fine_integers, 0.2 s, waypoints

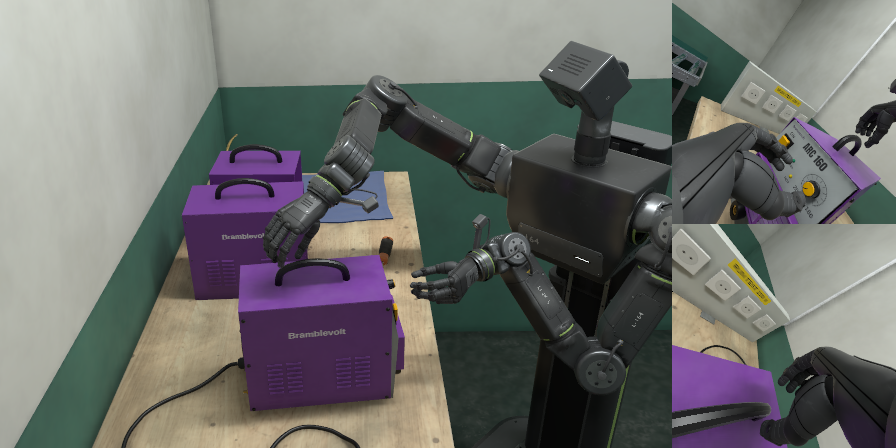R 658 -236 299, 29 -23 -93, 95 18 26, 41, tips 12 13 105, 18 66 105, 3 66 105, -10 67 102, -23 68 92. L 451 -113 203, 62 -77 -18, -78 -63 0, 32, tips 13 -17 105, 20 -61 105, 5 -62 105, -8 -33 56, -18 -33 50. Camera 1279 559 924, -59 -64 -49, -72 69 -3
65761,-23599,29865,17969,20956,254,4098,1249,1253,10474,1765,6599,10531,335,6624,10484,-1043,6672,10235,-2333,6774,9159,45141,-11271,20330,18584,-8870,15568,3204,1281,-1688,10452,1952,-6119,10534,525,-6185,10513,-843,-3345,5555,-1807,-3256,5014

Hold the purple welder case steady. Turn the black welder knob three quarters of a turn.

66796,-24426,26747,17957,20950,260,3114,1247,1812,10472,1766,6152,10529,335,6258,10484,-1043,6236,10233,-2332,6242,9159,46751,-13091,19743,18603,-8876,15543,3191,1295,-1685,10454,1951,-6132,10536,520,-6126,10517,-851,-3364,5540,-1783,-3256,5043
